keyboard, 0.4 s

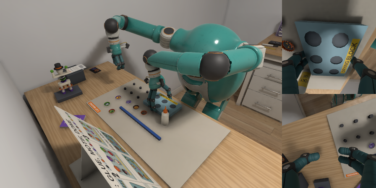R -158 439 877, 1 100 1, 45 0 -89, 42, tips 0 -30 130, 12 29 130, -12 29 131. L 77 531 644, 21 95 -24, 75 0 66, 106, tips 0 62 146, 12 -61 147, -12 -61 147. Base. Camera 557, -3 59 81, 100 5 0

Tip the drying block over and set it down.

L> r16 i1 j1 x15
